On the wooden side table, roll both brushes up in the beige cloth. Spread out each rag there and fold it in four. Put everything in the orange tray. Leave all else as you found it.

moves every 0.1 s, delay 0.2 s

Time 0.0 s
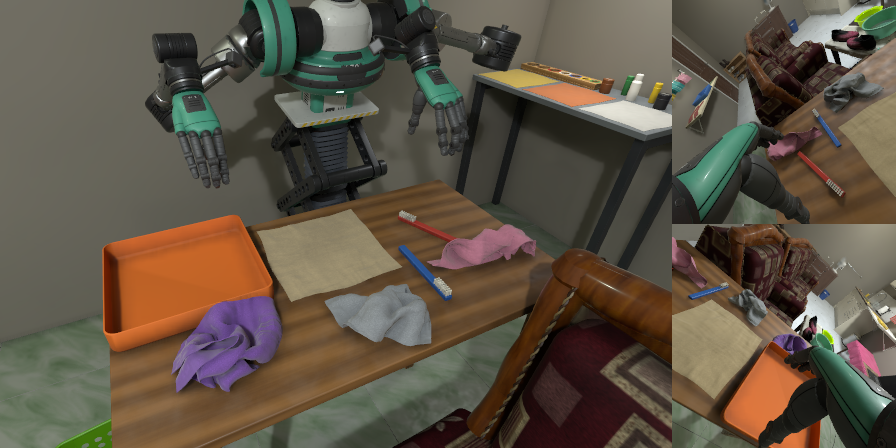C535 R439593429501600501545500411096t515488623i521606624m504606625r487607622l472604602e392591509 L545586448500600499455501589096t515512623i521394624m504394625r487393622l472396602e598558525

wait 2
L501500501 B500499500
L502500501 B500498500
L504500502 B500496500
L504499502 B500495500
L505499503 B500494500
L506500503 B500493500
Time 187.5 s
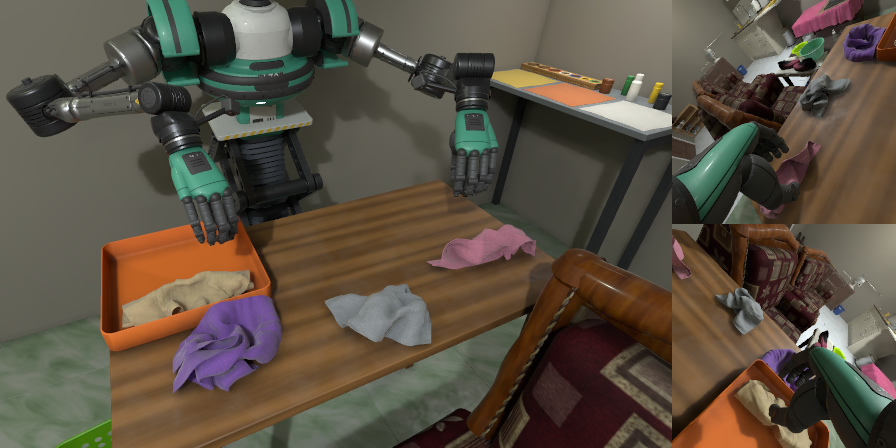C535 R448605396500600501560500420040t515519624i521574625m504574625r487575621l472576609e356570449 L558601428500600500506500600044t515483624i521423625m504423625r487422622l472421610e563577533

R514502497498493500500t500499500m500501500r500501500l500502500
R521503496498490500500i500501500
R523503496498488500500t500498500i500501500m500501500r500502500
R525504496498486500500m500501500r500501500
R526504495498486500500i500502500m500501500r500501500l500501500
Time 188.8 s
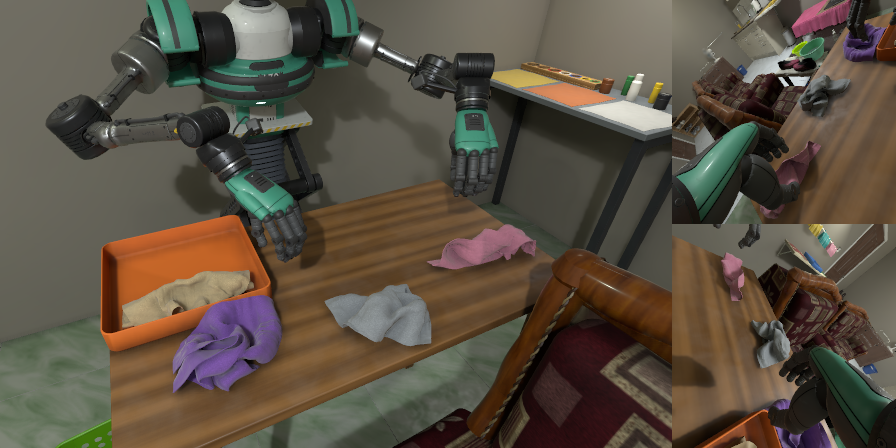C535 R476611390502600494593496462047t514516624i521578625m504577625r487578621l473580609e380579439 L558601428500600500506500600044t515483624i521423625m504423625r487422622l472421610e563577533

R521507495498485500500
R520508496498485500500i500501500
R519508495498484500500
R519508495498484501500
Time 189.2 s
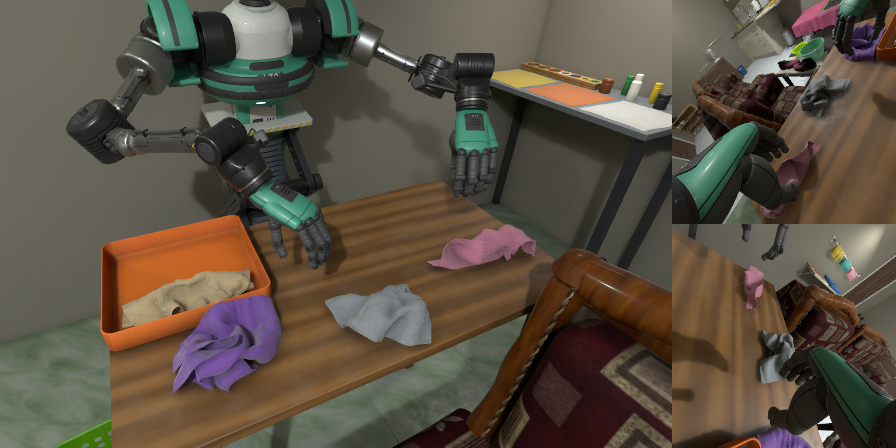C535 R484614388503600492598495480047t514516624i521578625m504578625r487579621l473581610e387579438 L558601428500600500506500600044t515483624i521423625m504423625r487422622l472421610e563577533

R520510495498483502500
R520510495497483501500t501499500m500501500r500501500
R518511495497484501500
R516510495497485501500
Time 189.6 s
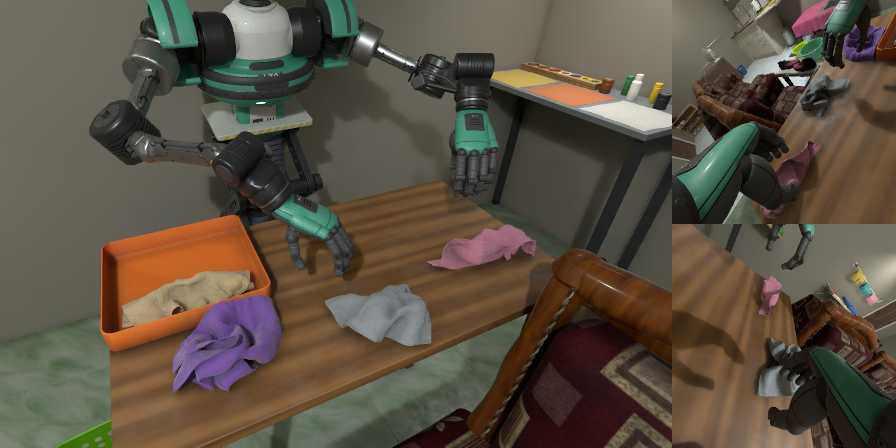C535 R493618386504599490600496506048t514516624i521579625m504578625r487579621l473581610e403579436 L558601428500600500506500600044t515483624i521423625m504423625r487422622l472421610e563577533

R514510497498487501500
R512510498498489501500l500501500
R508510498499492501500
R505510499499495500500
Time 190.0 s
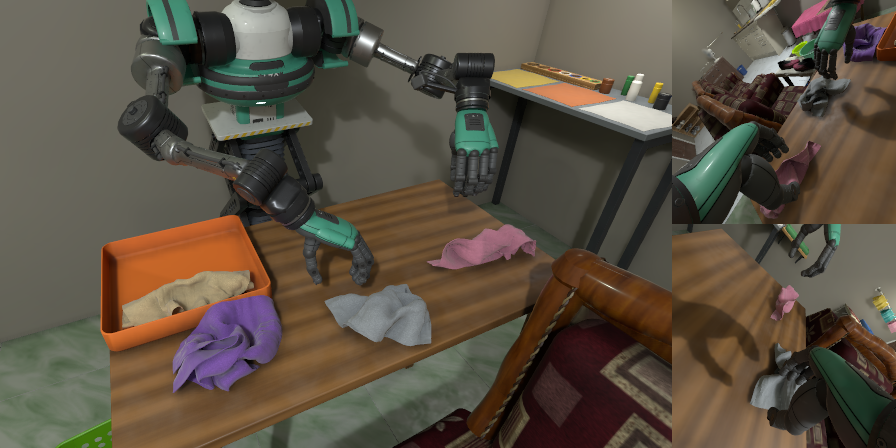C535 R499623384506599488597498526049t515515624i521579625m504579625r487579621l473581610e415576437 L558601428500600500506500600044t515483624i521423625m504423625r487422622l472421610e563577533

R502511499
R500512500499499500500
R500510500
R500508500500500500500
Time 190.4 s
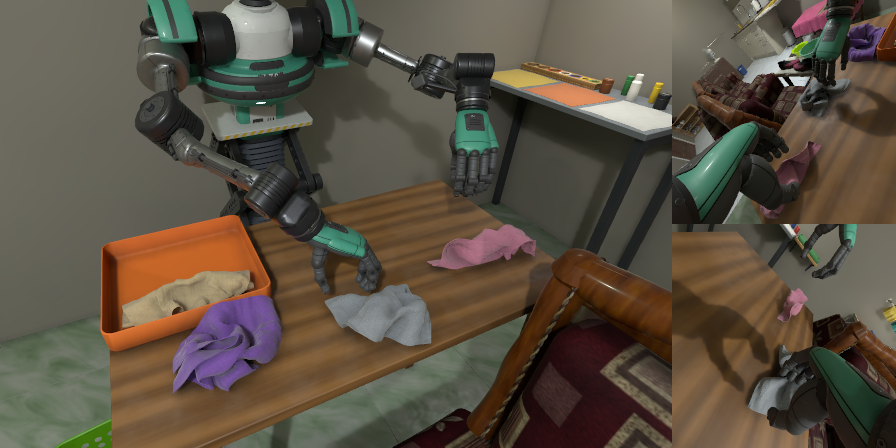C535 R501627383506599487595498532049t515515624i521579625m504579625r487579621l473582610e419576438 L558601428500600500506500600044t515483624i521423625m504423625r487422622l472421610e563577533

R500505500
hold
hold
hold
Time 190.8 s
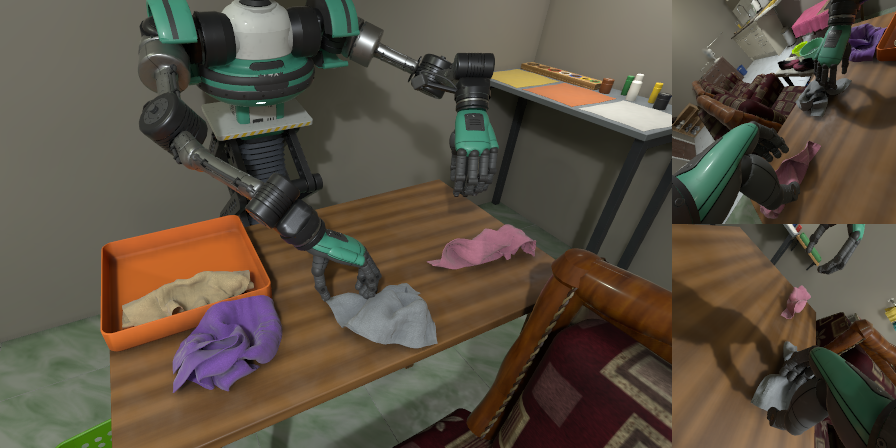C535 R501630383506599487595498533049t515515624i521579625m504579625r487579621l473582610e420577439 L558601428500600500506500600044t515483624i521423625m504423625r487422622l472421610e563577533

hold
R501501500500499500500l500499500
R503503500501498500500t500501500r500498500
R504504500501498501500i500499500m500499500r500499500
R505504501501498501500i499500500r500498500l500499500
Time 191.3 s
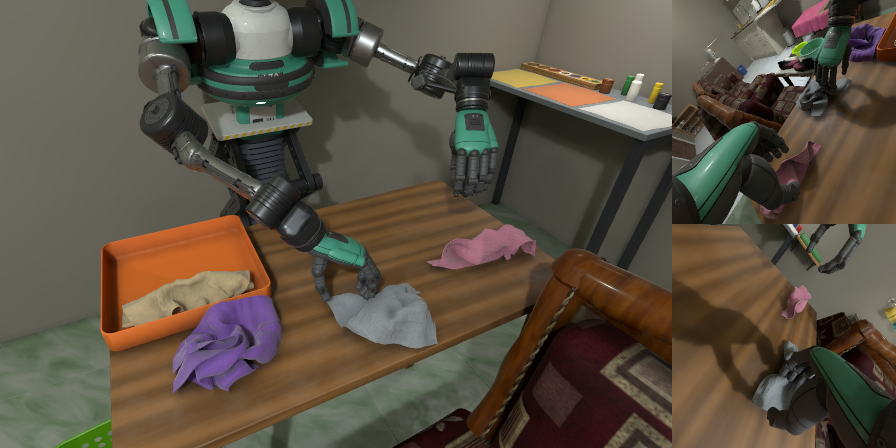C535 R502631383506599488594498534049t515515624i521579625m504579625r487579621l473581610e422576439 L558601428500600500506500600044t515483624i521423625m504423625r487422622l472421610e563577533

R504505500t500505500i500497500m500498500r500495500l500494500
R503505500500499500500t500500501i499500500m500499500r500499500l500499500
R501506500t499500500i500499500r500501500
R500505500t500498500
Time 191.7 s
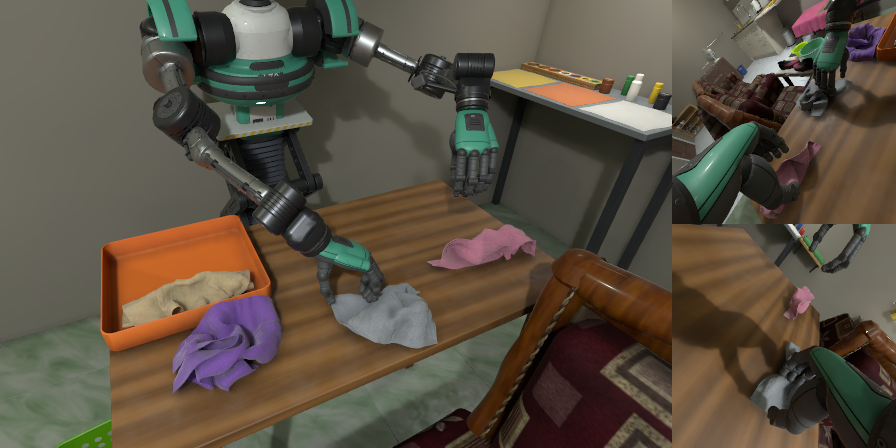C535 R503633383506599489593499536044t515518624i521577625m504577625r487575621l473577610e427574441 L558601428500600500506500600044t515483624i521423625m504423625r487422622l472421610e563577533

R500505500501500499500
R500505500
R500504500
R500503500500499499500
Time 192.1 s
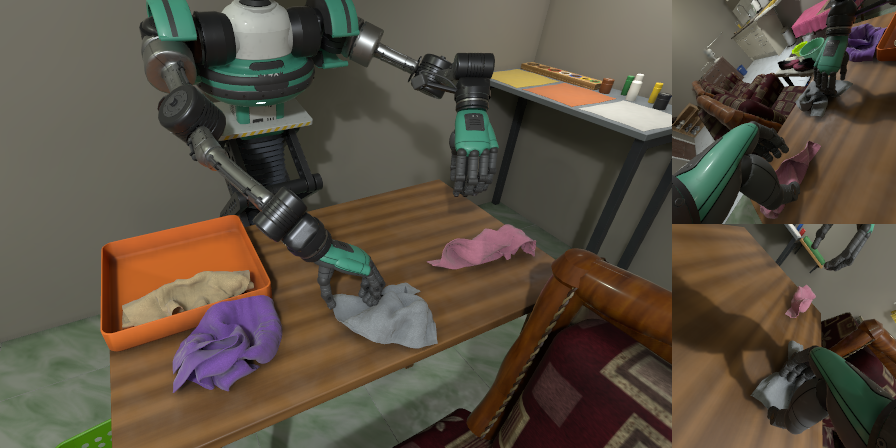C535 R503635383507599490593498536046t515516624i521577625m504577625r487578621l473580610e430573441 L558601428500600500506500600044t515483624i521423625m504423625r487422622l472421610e563577533

R499502501
hold
R499500500
hold
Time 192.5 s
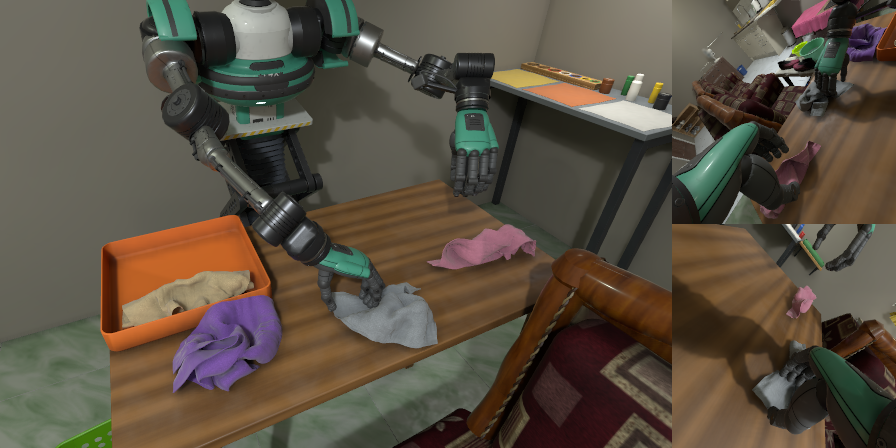C535 R503636383508599490593497536046t515516624i521577625m504577625r487578621l473580610e430573442 L558601428500600500506500600044t515483624i521423625m504423625r487422622l472421610e563577533

hold
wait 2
R500500500
R500501500
hold
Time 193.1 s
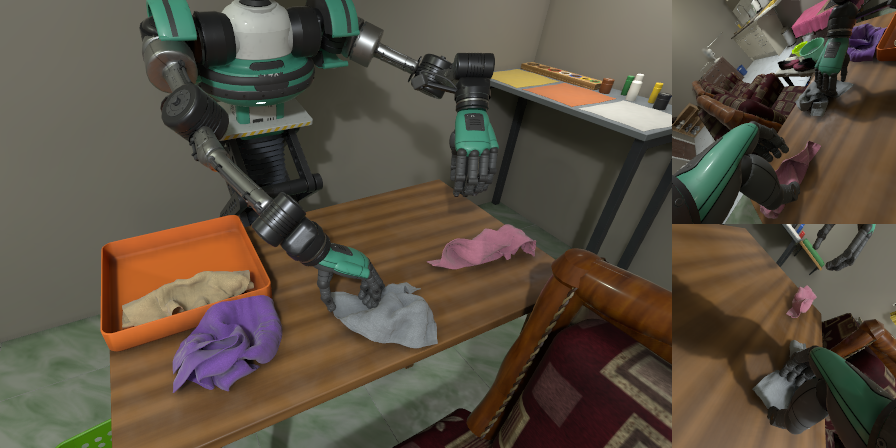C535 R503636383508599490593497536046t515516624i521577625m504577625r487578621l473580610e430573442 L558601428500600500506500600044t515483624i521423625m504423625r487422622l472421610e563577533

hold
R500500500
R500501500
R500501500
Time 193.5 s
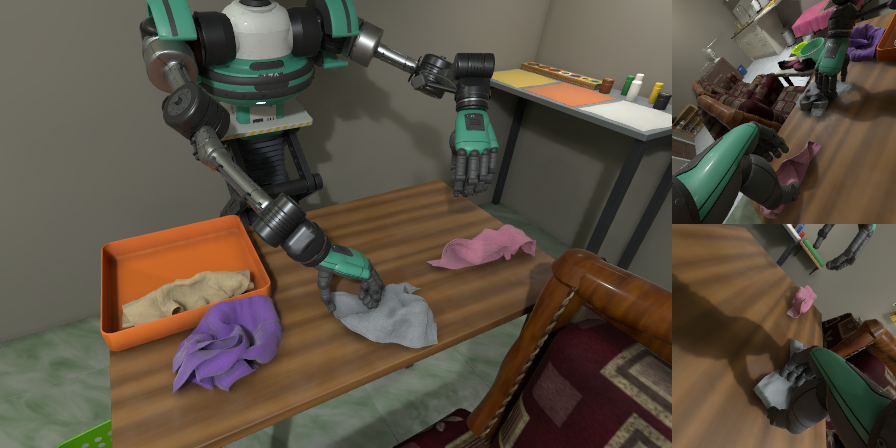C535 R503637383508599490593497536046t515516624i521577625m504577625r487578621l473580610e431573442 L558601428500600500506500600044t515483624i521423625m504423625r487422622l472421610e563577533

Rt500501500m500499500l500501500
Rt500503500i500499500r500495500l500496500
R500501500t500507500i500497500m500498500r500494500l500494500
Rt500511498i500494499m500497499
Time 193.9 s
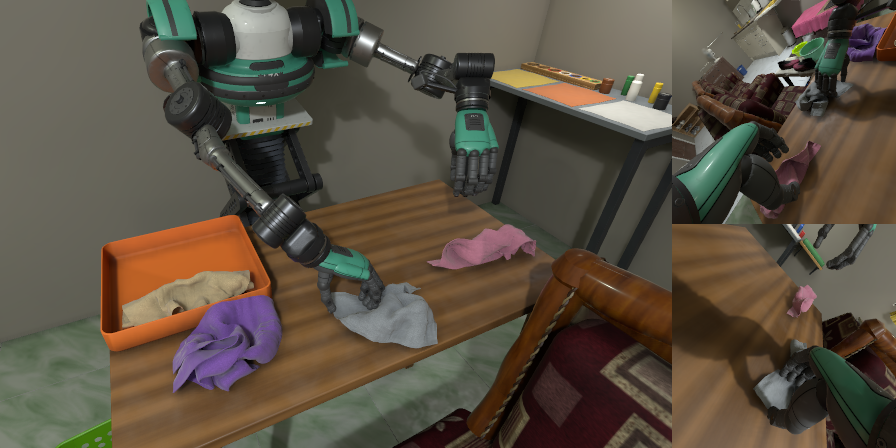C535 R503637383508599490593497536046t515516624i521577625m504577625r487578621l473580610e432572442 L558601429500600500506500600044t515483624i521423625m504423625r487422622l472421610e563577533

Rt500511498i500494499m500496499r500497500l500496500
Rt500507499r500497500l500497500
R499501500t500501500i500498500m500498500r500497500l500497500
Rt500498501r500497500l500497500
